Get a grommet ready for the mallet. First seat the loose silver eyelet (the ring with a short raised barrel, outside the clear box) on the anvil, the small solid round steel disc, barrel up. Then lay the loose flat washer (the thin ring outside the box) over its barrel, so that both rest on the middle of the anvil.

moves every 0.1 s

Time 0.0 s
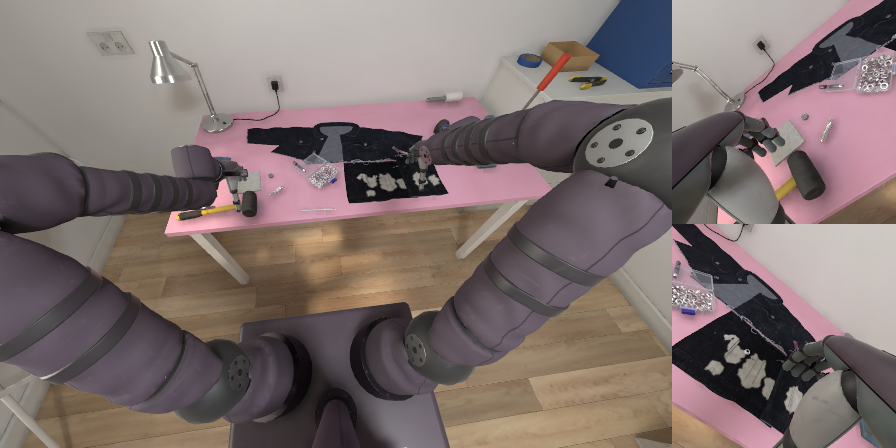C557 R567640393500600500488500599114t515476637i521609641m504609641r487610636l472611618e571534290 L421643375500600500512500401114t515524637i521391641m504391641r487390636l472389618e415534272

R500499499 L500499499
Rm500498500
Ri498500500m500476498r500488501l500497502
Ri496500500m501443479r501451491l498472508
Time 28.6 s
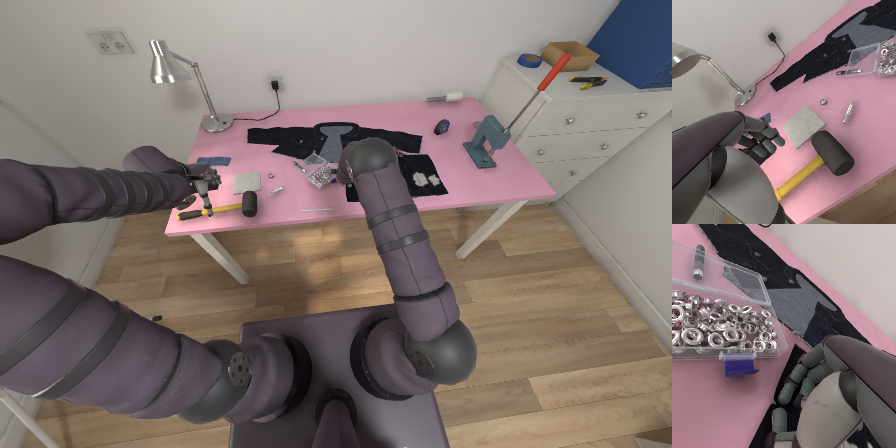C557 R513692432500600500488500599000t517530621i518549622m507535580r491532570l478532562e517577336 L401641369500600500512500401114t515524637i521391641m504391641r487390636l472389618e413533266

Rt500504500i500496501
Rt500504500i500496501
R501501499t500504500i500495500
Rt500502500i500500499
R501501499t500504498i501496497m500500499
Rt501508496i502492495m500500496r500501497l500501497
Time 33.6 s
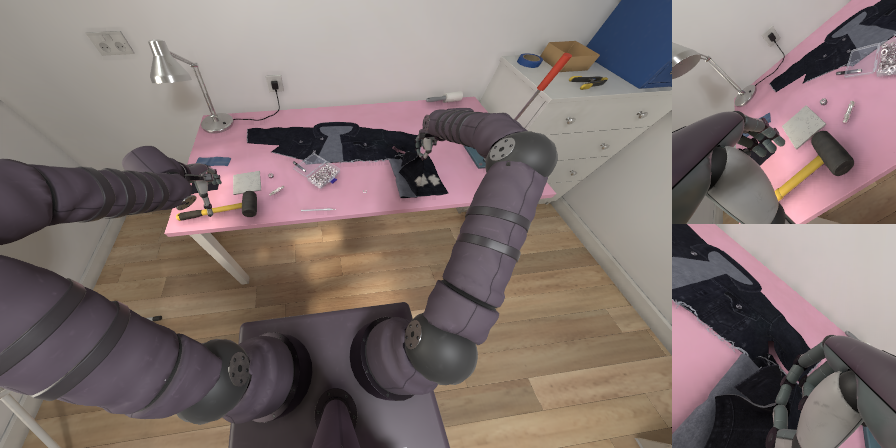C557 R585659438500600500488500599000t517533621i519546623m507537566r491537558l477536552e580568328 L401641369500600500512500401114t515524637i521391641m504391641r487390636l472389618e413533266

hold
hold
hold
hold
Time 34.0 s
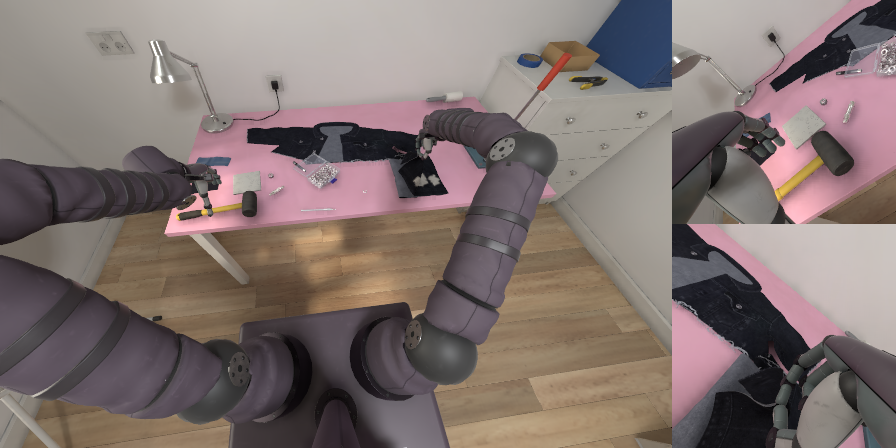C557 R585659438500600500488500599000t517533621i519546623m507537566r491537558l477536552e580568328 L401641369500600500512500401114t515524637i521391641m504391641r487390636l472389618e413533266

hold
hold
hold
hold
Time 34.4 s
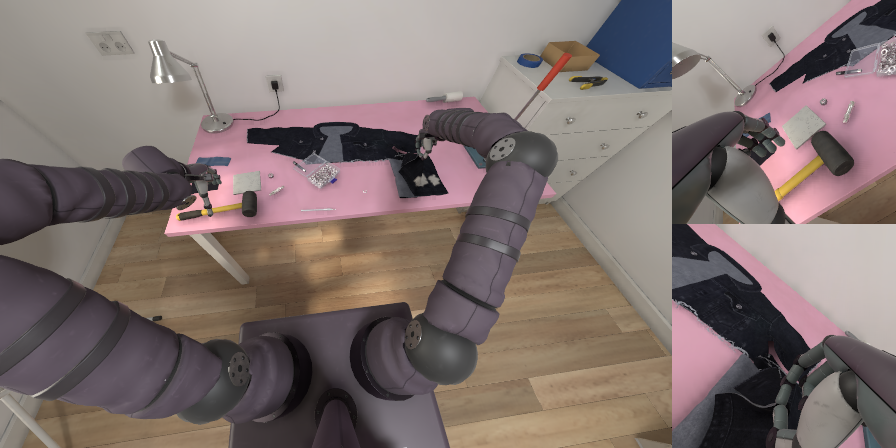C557 R585659438500600500488500599000t517533621i519546623m507537566r491537558l477536552e580568328 L401641369500600500512500401114t515524637i521391641m504391641r487390636l472389618e413533266

hold
hold
hold
hold
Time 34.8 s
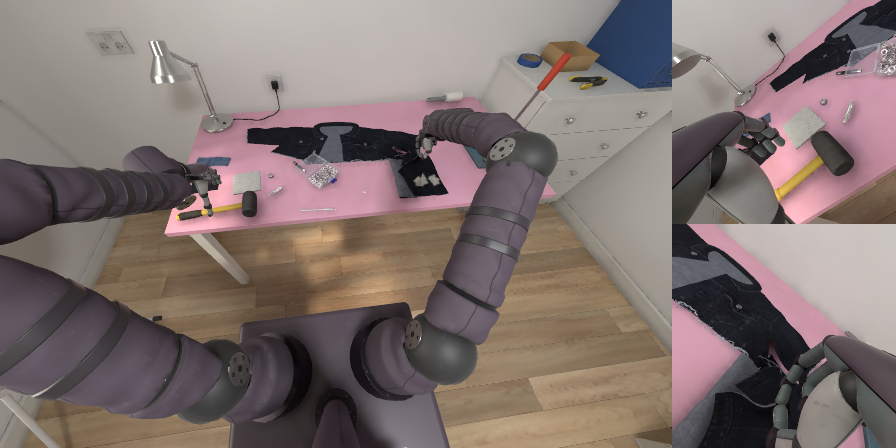C557 R585659438500600500488500599000t517533621i519546623m507537566r491537558l477536552e580568327 L401641369500600500512500401114t515524637i521391641m504391641r487390636l472389618e413533266

hold
hold
hold
hold
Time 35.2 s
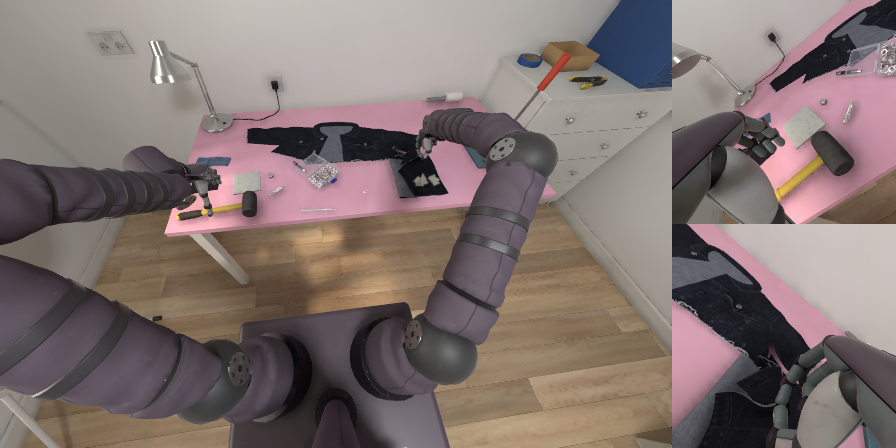C557 R585659438500600500488500599000t517533621i519546623m507537566r491537558l477536552e580568328 L401641369500600500512500401114t515524637i521391641m504391641r487390636l472389618e413533266

hold
hold
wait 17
Lm500502500
Li498500500m500520499r500512501l500503502
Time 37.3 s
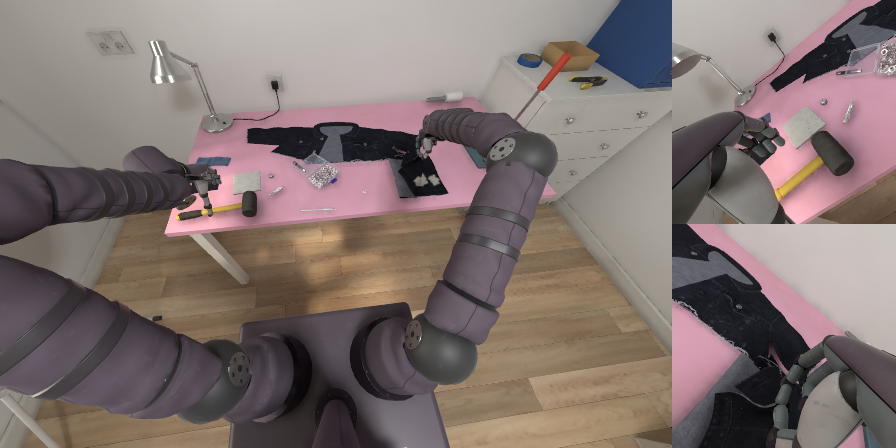C557 R585659438500600500488500599000t517533621i519546623m507537566r491537558l477536552e580568327 L401641369500600500512500401114t515524637i521391641m504391640r487390636l472389618e413533266

Li496500500m500552482r501549491l498528508
Li495500500m502564459r502570464l501567494
Li496500500m503547445r503557438l505574459
Lr502526453l506542441
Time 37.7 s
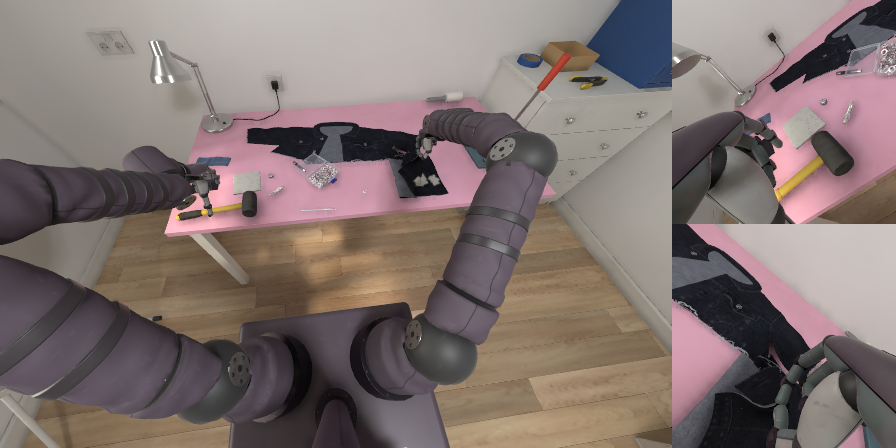C557 R585659438500600500488500599000t517533621i519546623m507537566r491537558l477536552e580568327 L401641369500600500512500401084t515525637i516391641m506460599r490463598l473459609e413533266

Lr502505474l504510458
Lm500501495r501500491l502499484
Ll501499494
L501500499t500495502i500506500
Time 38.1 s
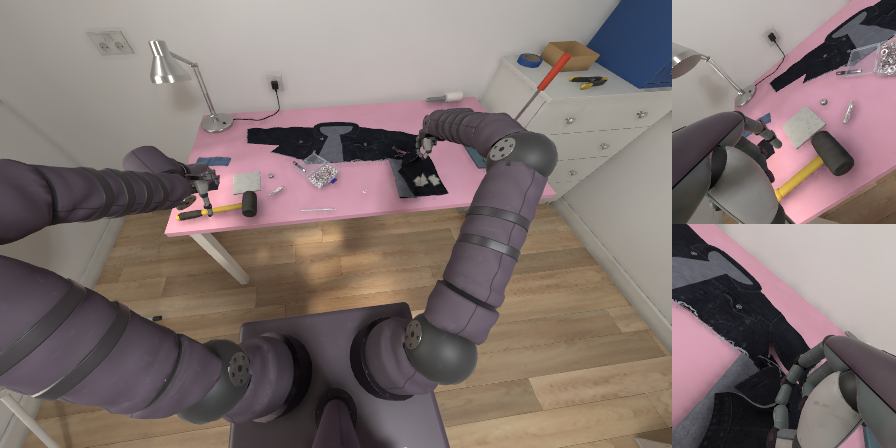C557 R585659438500600500488500599000t517533621i519546623m507537566r491537558l477536552e580568328 L401641369500600500512500401082t515525637i515391641m507465580r491468571l478469565e413533266

L508502502t500489502i500512500l500499497
L518505506t500489502i500512500
L531508511500501500500t500487500i500512500
L542511515t500488500i500512500
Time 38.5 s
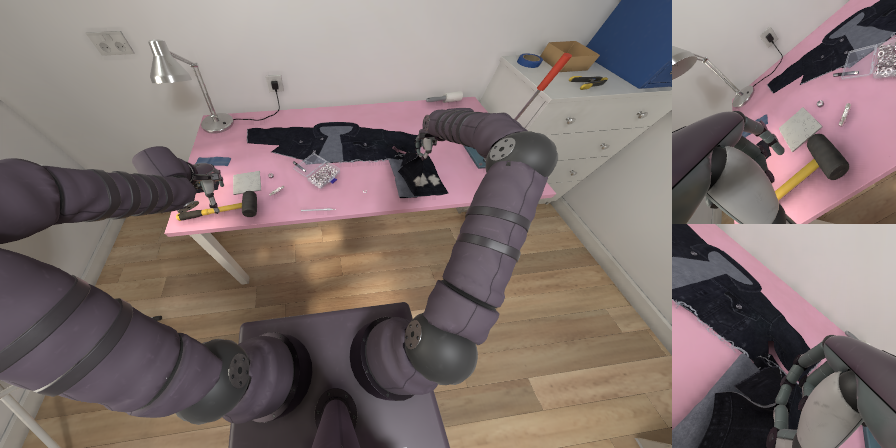C557 R585659438500600500488500599000t516533621i519546623m507537566r491537558l477536552e580568328 L406642371500600500512500401061t515511640i515405641m507465580r491468570l478468562e414534268

L548513517t500490499i500512496
L551514518501501500500t500490493i500512490
L551514518t500489485i500513483
L551514518501501499500t500490484i500511487
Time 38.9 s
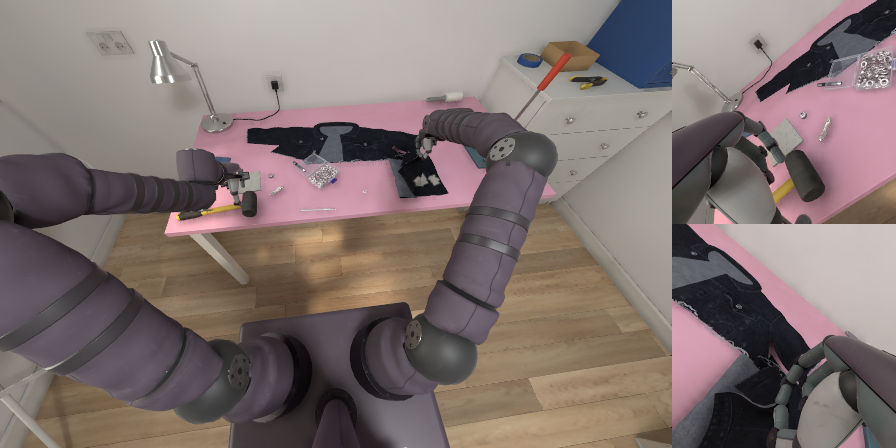C557 R585659438500600500488500599000t516533621i519546623m507537566r491537558l477536552e580568327 L422647377499600500511500401036t515495632i515423629m507465580r491468570l478468562e414536276

L551513518500501499500t499490489i500511493
L551513518500502499500t500488496i501510499
L551514518t500489499i501511500
L551514518t501490500i500505500
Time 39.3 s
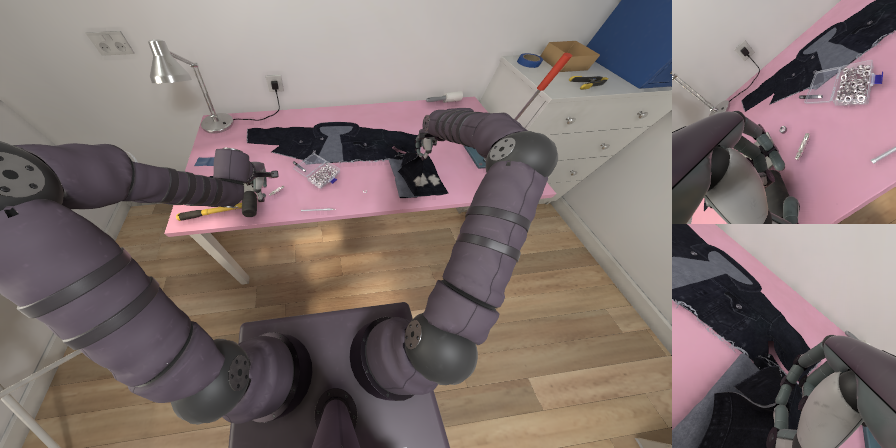C557 R585659438500600500488500599000t516533621i519546623m507537566r491537558l477536552e580568327 L440652383500600499509499400015t515481622i516437623m507465580r491468570l478468562e416540286

L551514518501501500500t501496500i500501500
L551514518t500500499i501505497m500500498r500500498l500500499
L551514518501501500500t500504500i501503500m500499500r500500499l500500501e523515534
L550514518500501500500t500498500i500502501m500500501r500500501l500500501
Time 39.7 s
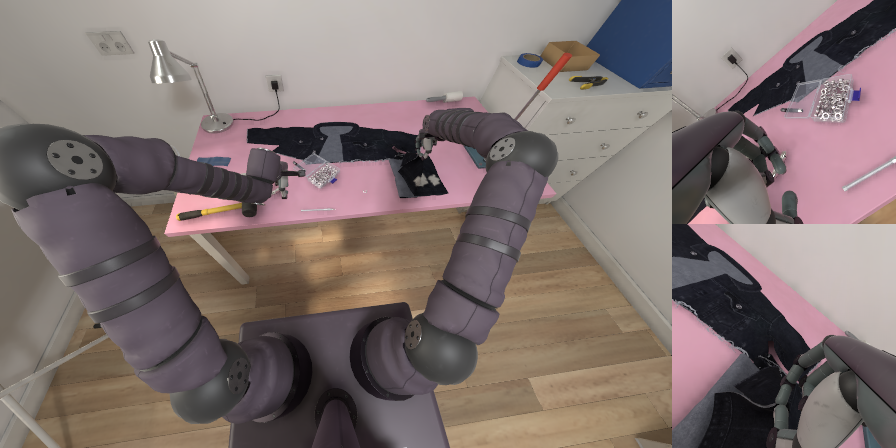C557 R585659438500600500488500599000t516533621i519546623m507537566r491537558l477536552e580568327 L457657390500600500508500400010t516478621i517442621m507465579r491468569l478468562e422545298

L551514518t500496499i500503499m500500501r500500501l500500499
L550513518500501500500t501486496i502512493m500500496r500499497l500500497
L551514518501502500500t500498500i500502499m500499500r500500499l500500499
L551513518t500502502i499495503m500500502r500500501l500500501
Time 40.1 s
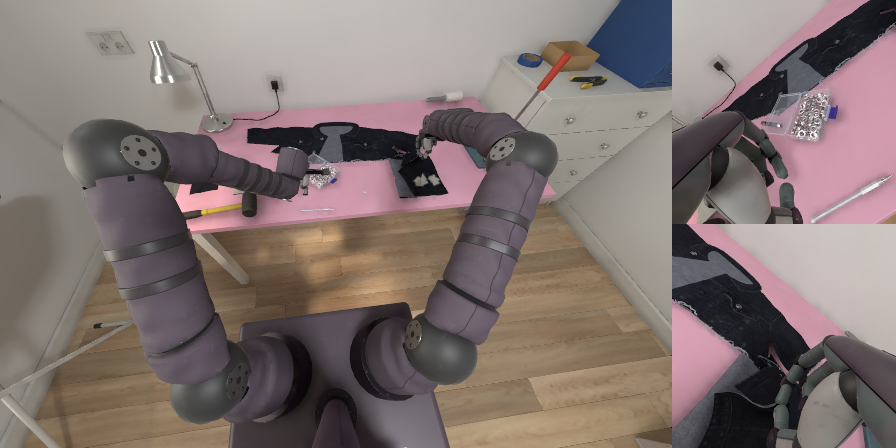C557 R585659438500600500488500599000t516533621i519546623m507537566r491537558l477536552e580568327 L474662396500600499507499400000t516469619i518449619m507465577r491467568l478468561e431550308

L551514518l500500502
L550514518501501500500r500500501
L550514518t500501500
L550514518
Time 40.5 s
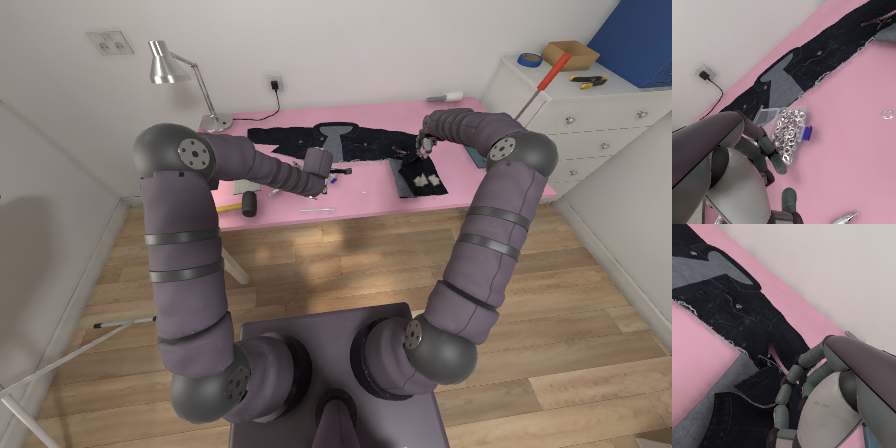C557 R585659438500600500488500599000t516533621i519546623m507537566r491537558l477536552e580568327 L491667402500600500505500400006t516474622i516441623m507465580r491468570l478468563e441558317

L550513518500501500500
L550514518
L550514518501502500500
L550516518
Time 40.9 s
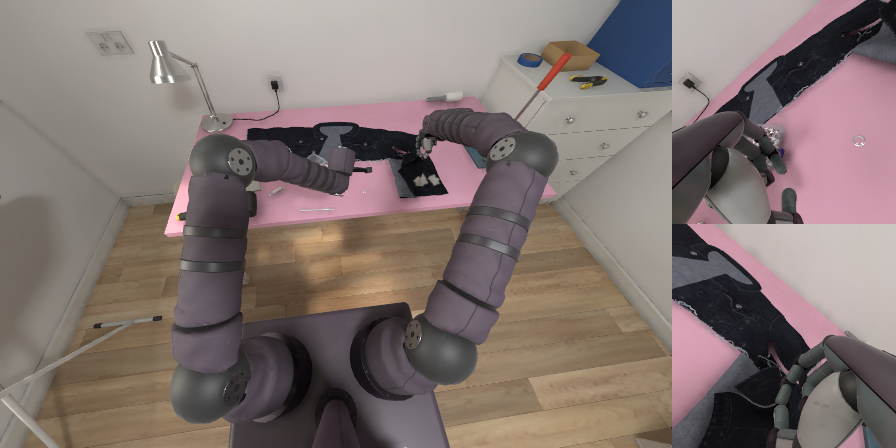C557 R585659438500600500488500599000t516533621i519546623m507537566r491537558l477536552e580568327 L508672409500600499504499400006t516474622i516441623m507465580r491468570l478468563e454567323

L549518517
L547521516
L539524514
L531523511
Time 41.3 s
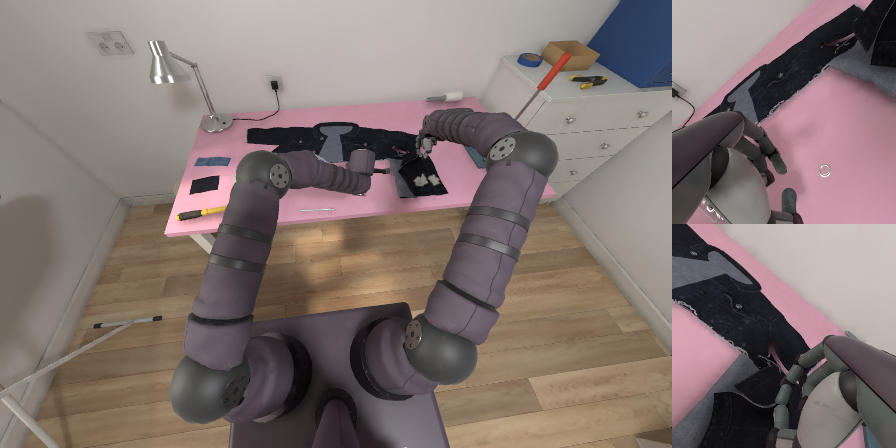C557 R585659438500600500488500599000t516533621i519546623m507537566r491537558l477536552e580568327 L524679415500600499503499400006t516474622i516441623m507465580r491468570l478468563e466579327

L520518507
L512512504
L505506501
L502502500
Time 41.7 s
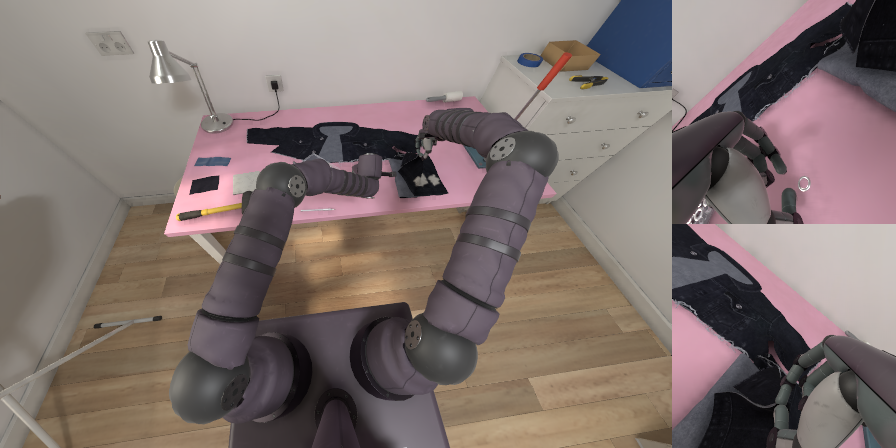C557 R585659438500600500488500599000t516533621i519546623m507537566r491537558l477536552e580568327 L529685417500600500503500400006t516474622i516441623m507465580r491468570l478468563e471586329

hold
hold
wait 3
L498498499
hold
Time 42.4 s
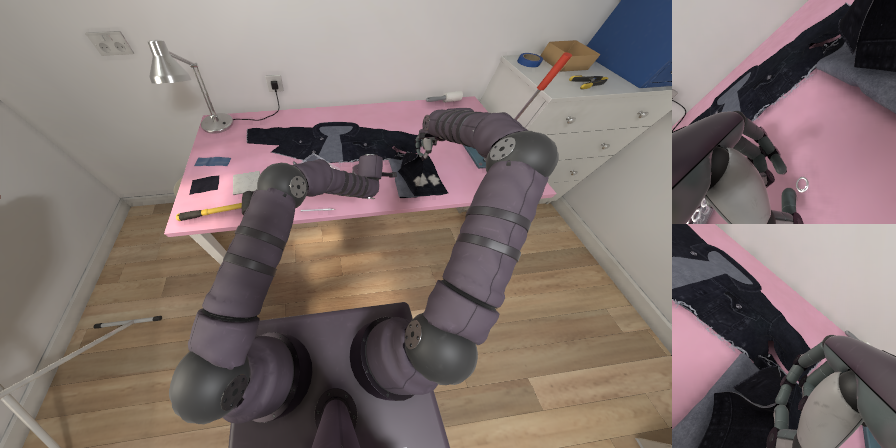C557 R585659438500600500488500599000t516533621i519546623m507537566r491537558l477536552e580568327 L530685417500600500503500400006t516474622i516441623m507465580r491468570l478468563e472586329

hold
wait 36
L499500499
L500502499
L501504500
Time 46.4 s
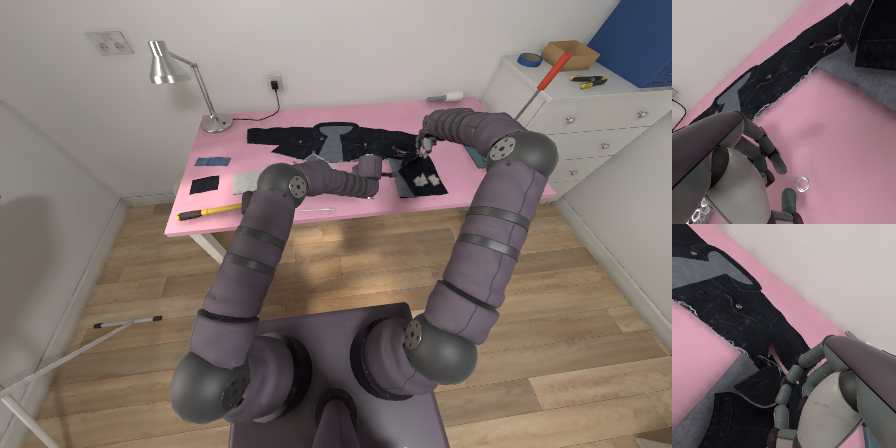C557 R585659438500600500488500599000t516533621i519546623m507537566r491537558l477536552e580568327 L530685417500600500503500400006t516474622i516441623m507465580r491468570l478468563e472586329

L502504500
L502504500
L502505500
L502506500
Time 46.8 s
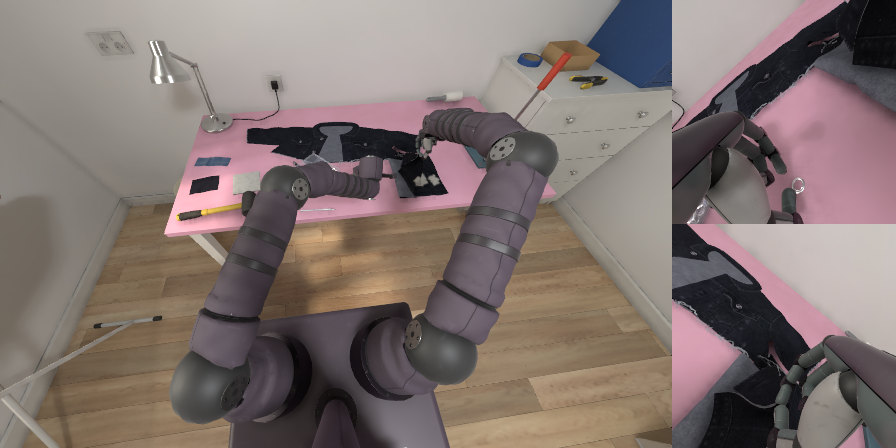C557 R585659438500600500488500599000t516533621i519546623m507537566r491537558l477536552e580568327 L530687418500600500503500400006t516474622i516441623m507465580r491468570l478468563e473588329

L502506500
L501505500
L501505500
L500506500
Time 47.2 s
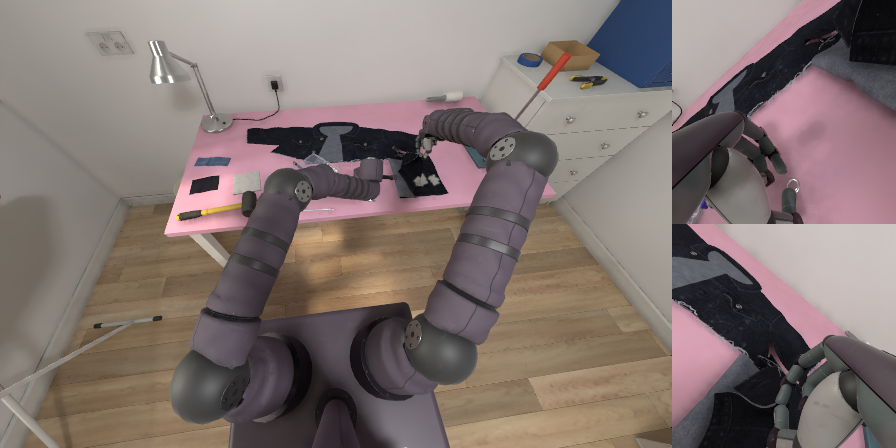C557 R585659438500600500488500599000t516533621i519546623m507537566r491537558l477536552e580568327 L531689418500600500503500400006t516474622i516441623m507465580r491468570l478468563e474590329

L500506499
L499506499
L499505499
L499504499
